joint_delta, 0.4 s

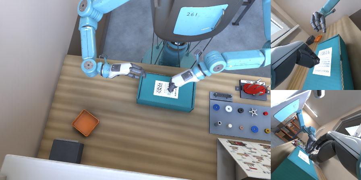R joints -10 53 10 101 143 -74 -96, 357 -281 150, 19 76 -62, 13 61 78, 29, tips 15 25 124, 21 69 125, 4 69 125. L joints 69 14 -84 104 42 -46 25, 411 -138 108, 9 -25 -97, -33 91 -26, 0, tips 12 -46 122, 17 -52 126, 4 -49 125. Torso joints 269. Base. Camera 713 -330 969, -33 3 -94, 8 100 0

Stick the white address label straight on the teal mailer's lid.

R427499627508519433534501t500500500i500500500m500500500 L474470489461467515502500t504487494i502516494m501505497 B500500500
